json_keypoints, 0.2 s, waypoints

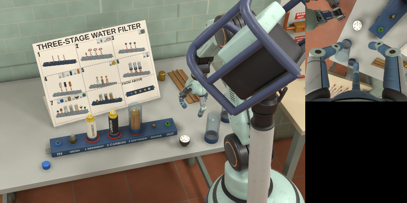R 201 -293 180, 0 0 -100, 57 -82 0, 69, tips 0 -42 146, 37 21 146, -37 21 146. Base. Camera -3 930 1266, 22 -72 -65, -95 -30 1
{"arm": {"points": [201.0, -293.2, 299.6, 175.8, -256.3, 179.7, 226.6, -329.4, 179.6], "thumb": [0.0, -42.3, 146.4], "index": [37.0, 21.1, 146.5], "middle": [-36.8, 21.2, 146.4]}, "base": [0.0, 0.0, 0.000]}

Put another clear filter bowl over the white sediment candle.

{"arm": {"points": [154.4, -305.9, 291.7, 118.0, -279.9, 171.7, 191.0, -331.3, 171.7], "thumb": [0.0, -42.1, 146.5], "index": [37.2, 20.6, 146.5], "middle": [-36.3, 21.6, 146.5]}}
